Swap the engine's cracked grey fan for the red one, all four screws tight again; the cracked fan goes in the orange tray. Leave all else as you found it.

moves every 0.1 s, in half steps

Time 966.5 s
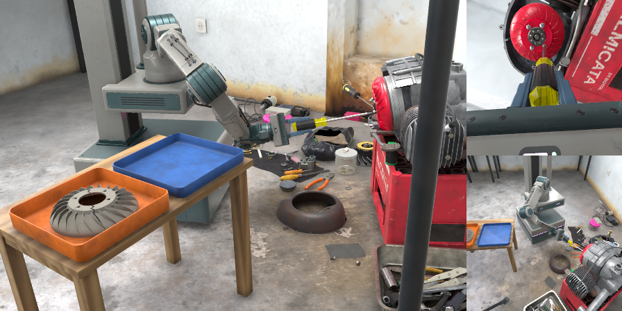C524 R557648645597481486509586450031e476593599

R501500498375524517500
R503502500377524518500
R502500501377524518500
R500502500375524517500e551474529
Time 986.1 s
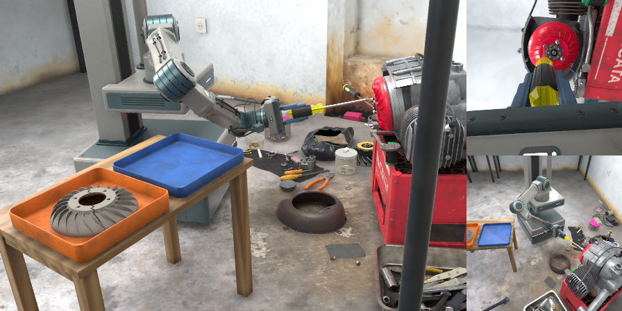C524 R553633635597482486516598485031e453587590

R503504502
R504504501
R504506501
hold
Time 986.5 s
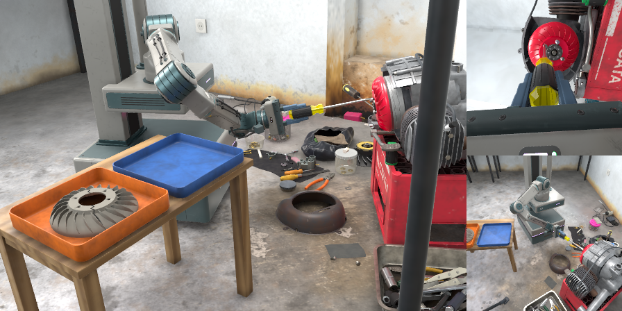C524 R553633636597480485517597485031e454589590

R506500499
R507490498
R508492496
hold
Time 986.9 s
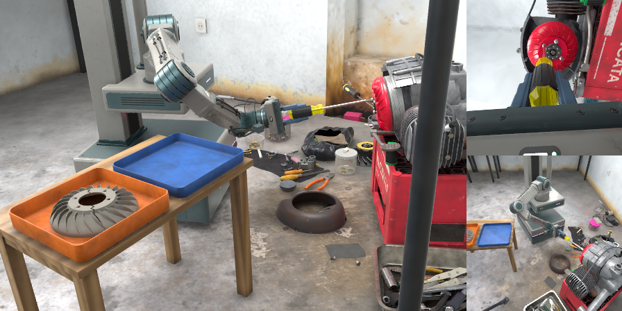C524 R553633636597482485515598485031e454588590

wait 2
R506496499
R503496500
R501494498
R501494498
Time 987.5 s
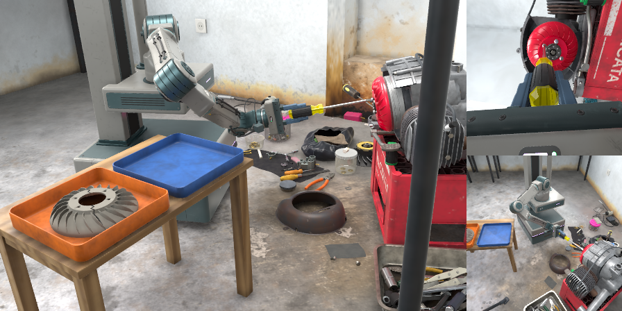C524 R553633635597483486515598485031e454587590

R501494498
R501494498
R501492498
R501492498
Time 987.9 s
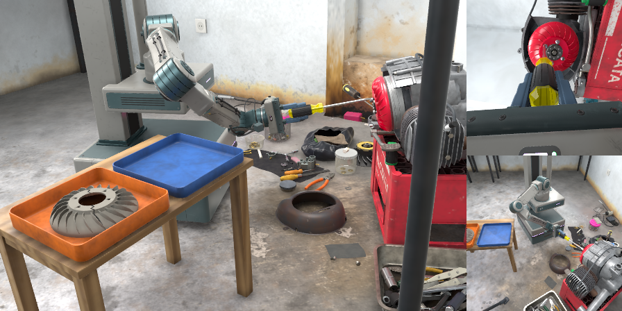C524 R553632635597482486516598485031e453587590

hold
R503496500
R506500499
R510504500
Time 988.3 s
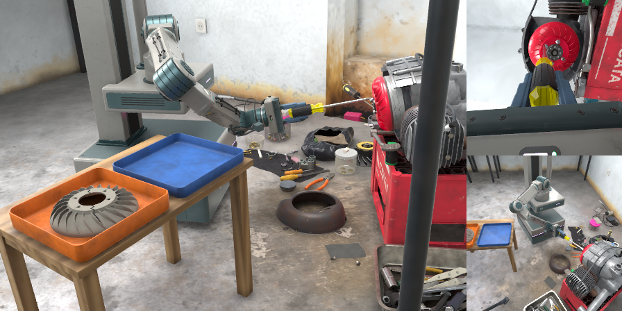C524 R553632635597482486516598485031e453586589

R510504500
hold
hold
R500500500
R493498499
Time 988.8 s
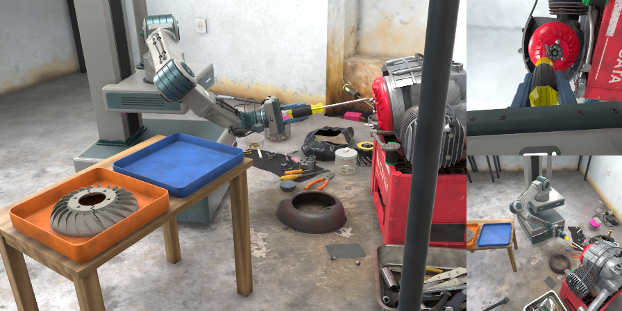C524 R553633635597482485516598485031e453588590

R488492499
R488486499
R494488498
hold
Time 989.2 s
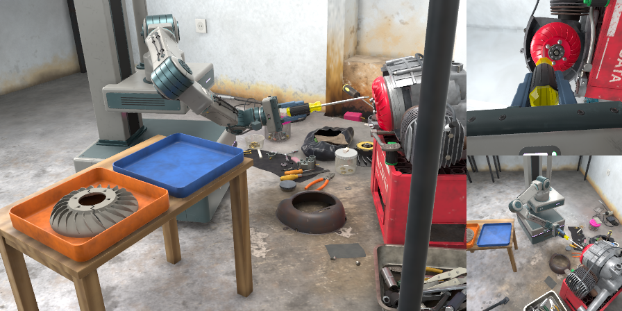C524 R551631635597482486516598485031e452585589

hold
hold
R503508502
R505516504494502501500
R505516504458508505500
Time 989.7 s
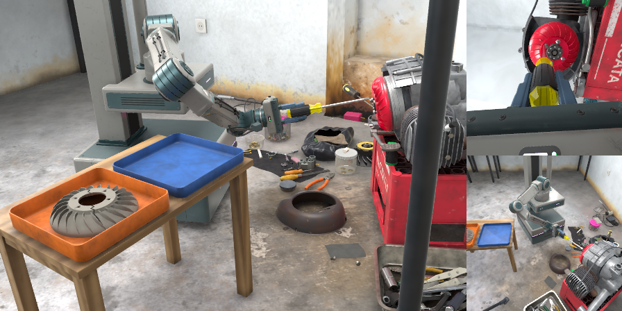C524 R551633636597482485515597482031e453587589

R502508501424514510500
R502502501437512509500
R500500500474506505500
hold
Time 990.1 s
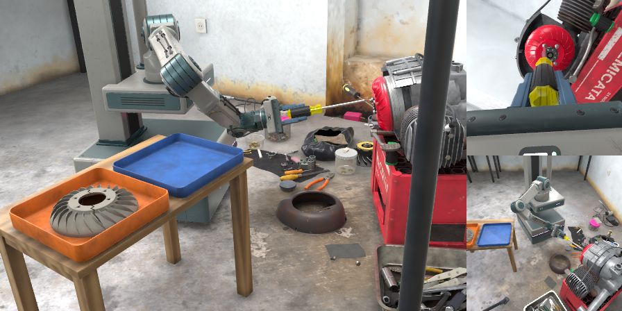C524 R552633636597482485508586449031e458584590

R501498498500500500500
hold
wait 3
R503500502498500499500
R506500502
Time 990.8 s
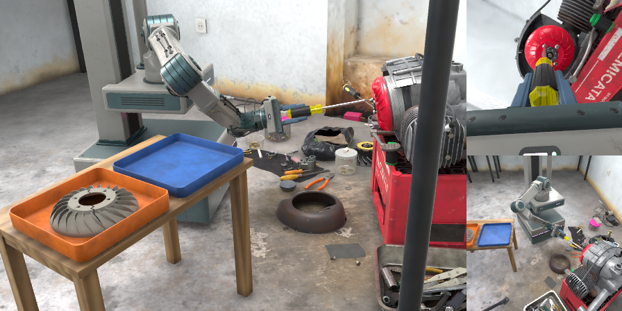C524 R552633636597482485508585449031e459584590

R507498501
R506498499
R507498498
R500500500
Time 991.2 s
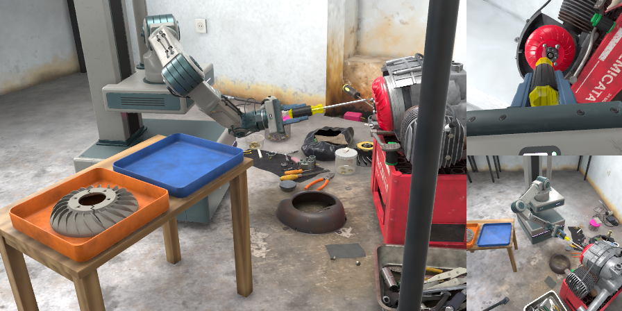C524 R553633636597482485508585448031e459584591

hold
hold
hold
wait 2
R498496499543490493500
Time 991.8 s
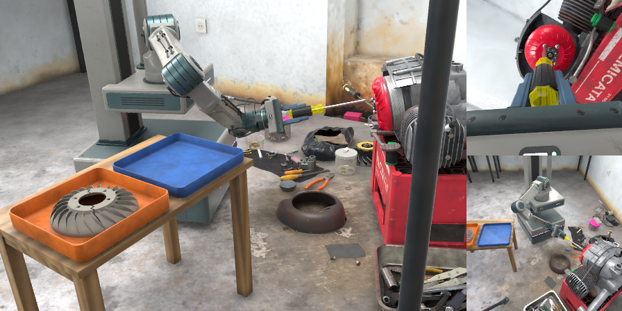C524 R553633636597482485509586450031e459584590

R498494499580484489500
R498494499567486492500
R502496501
R503500500504498498500
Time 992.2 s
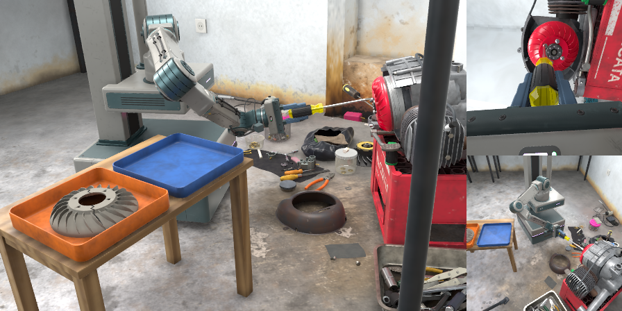C524 R553633635597482486516598485031e454587590

hold
R504502501
R503502502
R503504502
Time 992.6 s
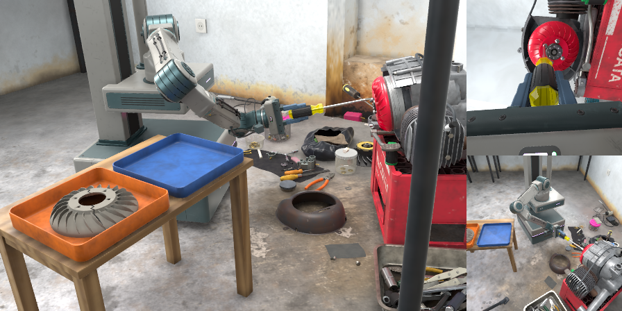C524 R553633636597481486517598486031e454588590

R504504501
R504504501
R504504501
R504504501
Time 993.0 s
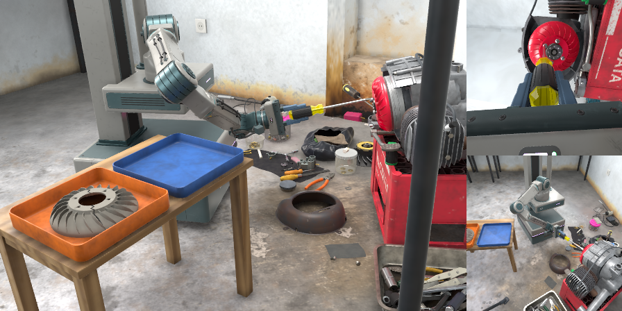C524 R553634636597480486518597486031e454589590

R504504501
R506500499
R508494499
hold
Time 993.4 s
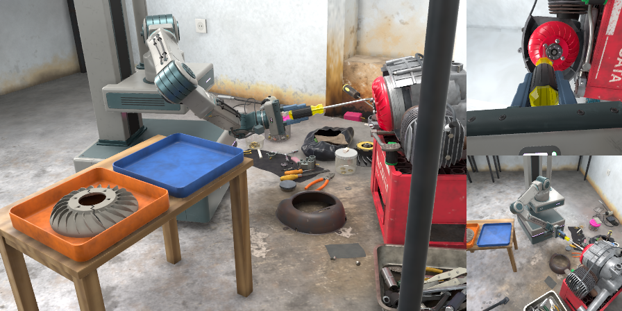C524 R553633636597481486517597486031e454589590

hold
hold
R506498499
R503500500
R503502500
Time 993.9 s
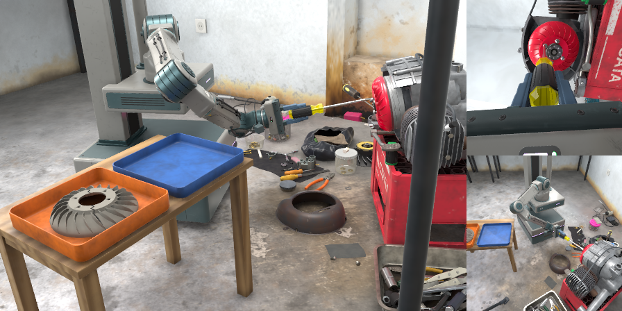C524 R553633636597481486517598486031e454588590

hold
R504504501
hold
R504504501
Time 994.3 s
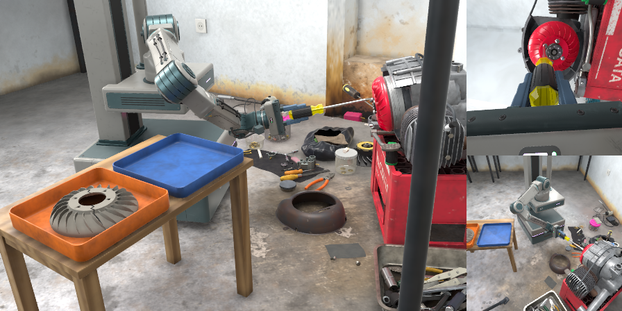C524 R553634636597480486518597486031e454589590

R504504501
R504506501
hold
R506498499
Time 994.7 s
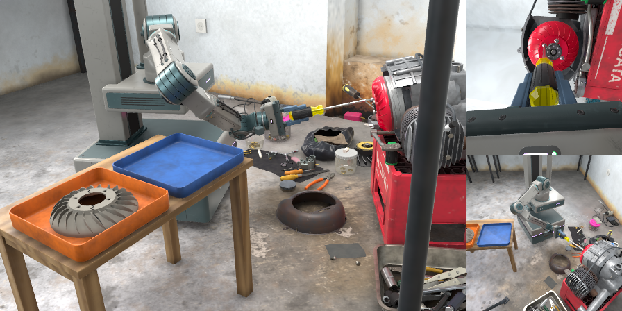C524 R553634636597480486518597486031e454589590

R507490498
hold
hold
hold
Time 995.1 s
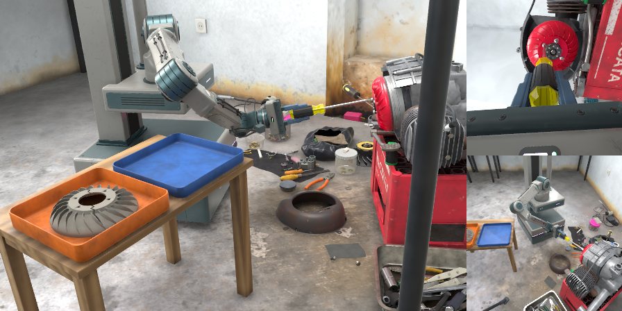C524 R554633636597482486516598486031e454587590

R501496498543492493500
R501496498588484487500
R502496497613478484500
R502496497608480485500
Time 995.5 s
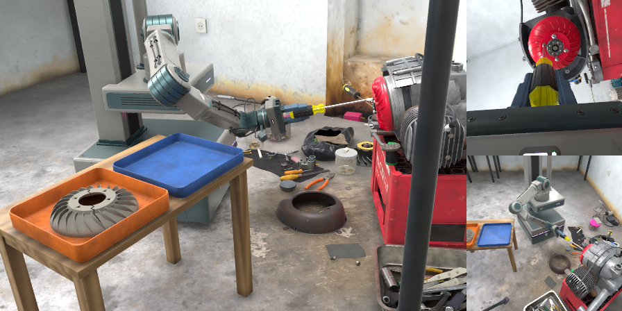C524 R554633635597482487521591534031e448592590

R501498498571488490500
R500498500529496495500
R494500501
R486502502493502499500
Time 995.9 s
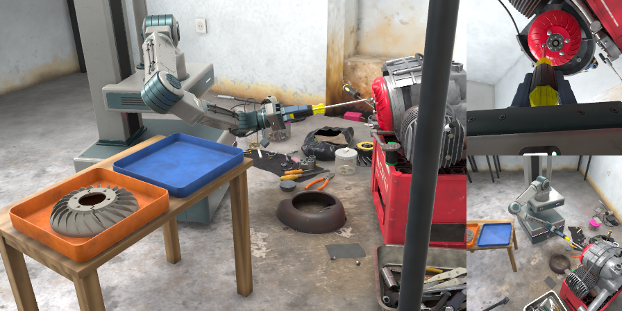C524 R553633635597482486522575562031e443595590

R488504503458508505500
R495504504417516512500
R500502503393520513500
R502502501388522514500
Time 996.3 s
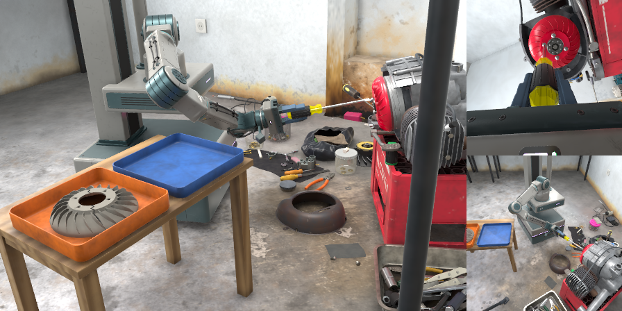C524 R552633636597482486521596519031e449591590

R501502498389522515500
R502502501389522515500
R500500500389520515500
R501502498389522515500
